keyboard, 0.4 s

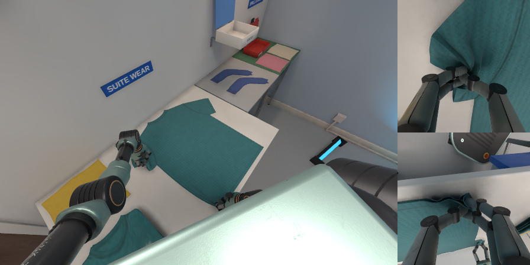R 104 788 156, -42 89 15, -61 -16 -78, 0, tips 0 -1 139, 12 10 143, -12 3 142. L -303 792 372, 0 100 0, 63 0 77, 0, tips 0 1 138, 12 -2 141, -12 -6 143. Base. Head -22 54. Camera 1605, 0 81 59, 100 0 0

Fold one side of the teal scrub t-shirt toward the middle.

R> f1 index 0 -1 -1 middle 0 -1 0 L> d1 f1 thumb 0 -1 1 index 0 2 0 middle 0 2 0
